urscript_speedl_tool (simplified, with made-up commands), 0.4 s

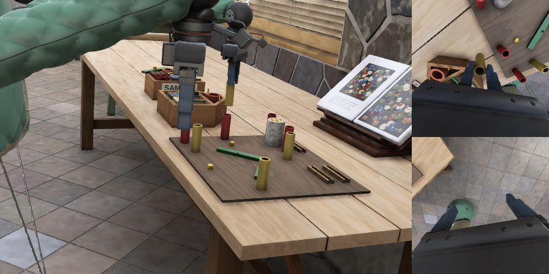R -13 234 868, 0 100 0, -1 0 -100, 110. L 119 346 1730, 1 100 0, -40 0 -92, 27. Camera 1310, 3 30 95, 100 -9 0

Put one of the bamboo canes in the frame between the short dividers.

right: speedl(in_tool([0.001, 0.000, 0.000, 0.00, 0.00, 0.00]), a=5)
right: rq_move(0)
left: speedl(in_tool([-0.211, -0.110, -0.010, -0.01, 0.01, 0.14]), a=5)
left: rq_move(207)
